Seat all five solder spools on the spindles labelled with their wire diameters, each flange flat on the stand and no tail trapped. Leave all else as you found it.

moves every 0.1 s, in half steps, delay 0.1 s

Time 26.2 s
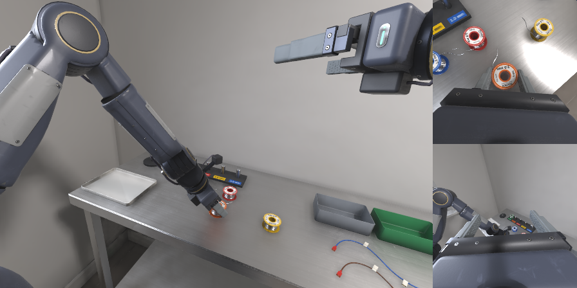C523 R533497331452515586588508548110e534494207 L511606380553581526545500411054e439496342

L468444593500496500500
L464454597500496500500
L465470598502496501500
L464480604503494499500
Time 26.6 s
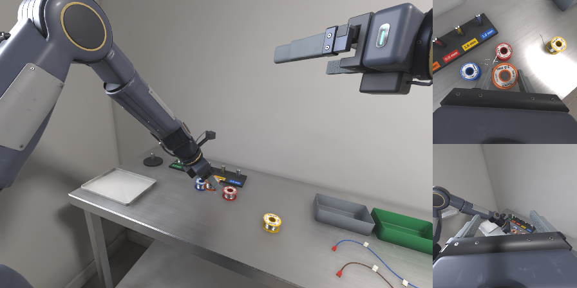C523 R533497331452515586588508548110e534494207 L505595399552581527547499412054e444493336

L464490604
L463496606501496498500
L463498606500496500500
L463498606500496500500
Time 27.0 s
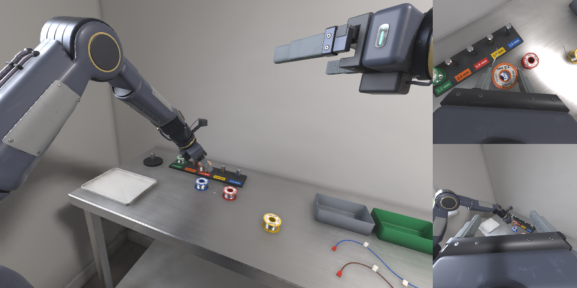C523 R533497331452515586588508548110e534494207 L497593421551581529550499413054e444500344

L463498601503496499500
L464496604503494499500
L466496596
L473500581501496498500
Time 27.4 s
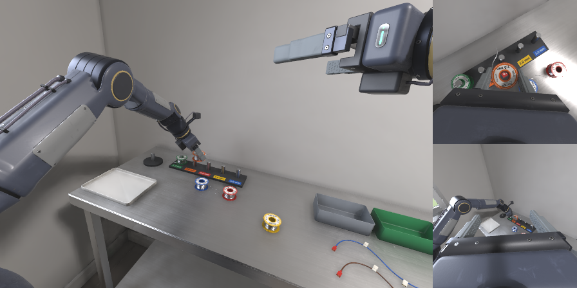C523 R533497331452515586588508548110e534494207 L490593444550581530553500415054e444515356

L481506556
L489514531
L496514511
L497512505
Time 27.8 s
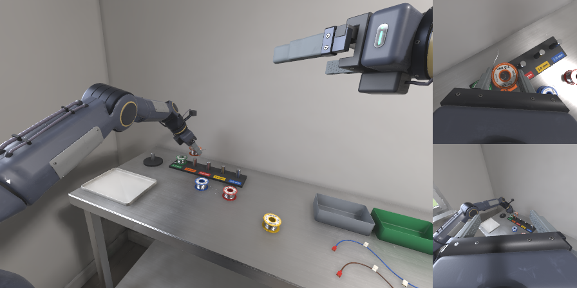C523 R533497331452515586588508548110e534494207 L486595456550581531554499416054e441529364

hold
hold
L499496497
hold
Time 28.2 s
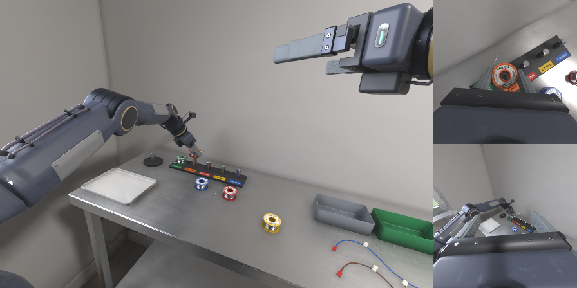C523 R533497331452515586588508548110e534494207 L485597458550581532554500416054e441531364

L499498497
L499506497
L501514498499500502500
L499518497
L499520497
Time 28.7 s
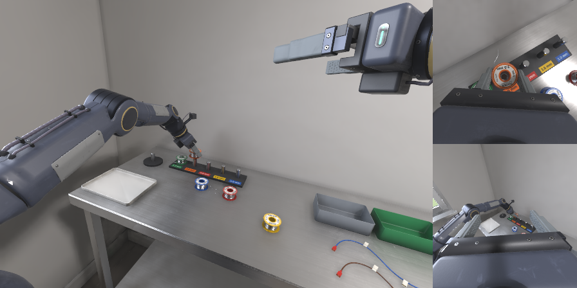C523 R533497331452515586588508548110e534494207 L486599458549581531554500416054e442532365

L498524496
L498528499
L498532499
L499536497
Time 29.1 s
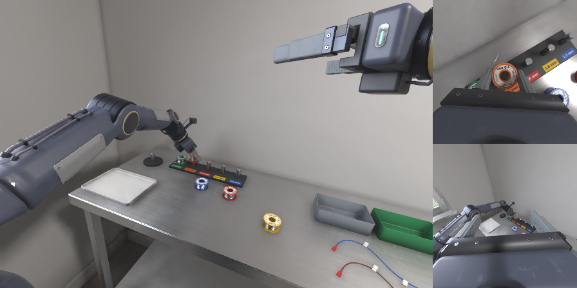C523 R533497331452515586588508548110e534494207 L486603457549581531554500416054e442535365

L499528497
L498518499503500499511
L498508499
L499504497500500500500
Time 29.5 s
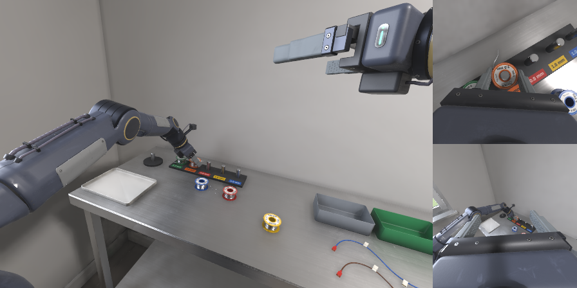C523 R533497331452515586588508548110e534494207 L486611458549581532554500416054e442538366

hold
hold
hold
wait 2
L497482498
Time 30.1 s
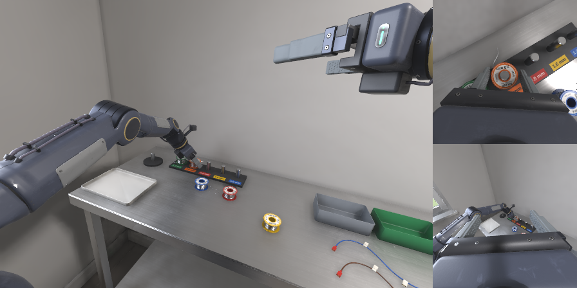C523 R533497331452515586588508548110e534494207 L486611457549581532554500416065e442538366

L499464497500502500520
L505446491500508500500
L512442479500516500500
L523444460500526500500
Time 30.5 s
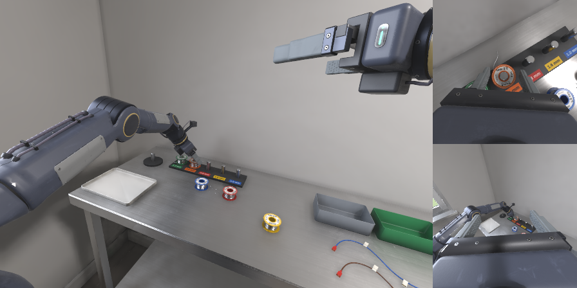C523 R533497331452515586588508548110e534494207 L486605457550581530552500415065e442535365

L535454441500534500500
L545472429500538500500
L549488425500538500500
L551498421497540501500
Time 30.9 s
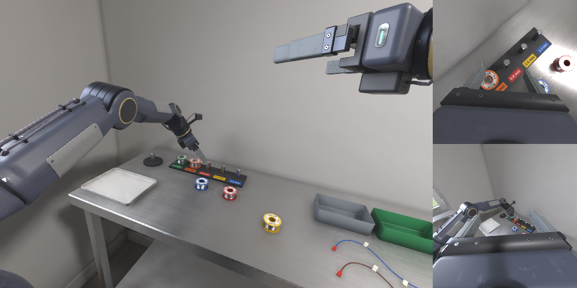C523 R533497331452515586588508548110e534494207 L493596446555581519532501405085e442526362

L549500422499540502500
L546502423500538500500
L547502421500540500500
L546502423500538500500
